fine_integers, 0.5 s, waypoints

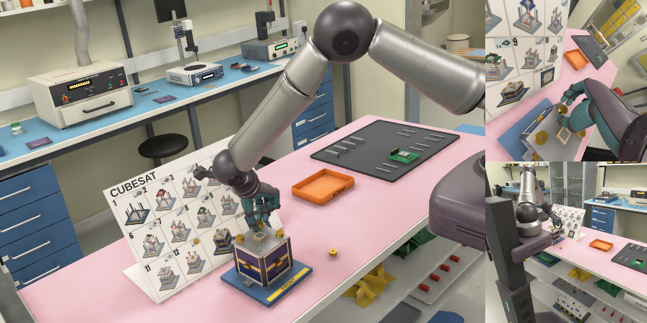R 533 245 990, 1 0 -100, 39 -92 0, 27, tips 15 26 124, 24 68 125, 7 68 125, -10 40 66, -21 39 60. Base. Camera -223 833 1585, 73 -55 -41, -64 -75 -14
53332,24519,98972,30766,6229,187,2722,1469,2556,12430,2386,6803,12538,658,6754,12494,-986,3990,6588,-2146,3920,5980,0,0,0

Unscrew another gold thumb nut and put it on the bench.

53332,24519,98772,30593,-6903,-41,2858,1451,2474,12436,2403,6835,12548,654,6798,12520,-991,3988,6575,-2115,3913,5909,-64,-14,3
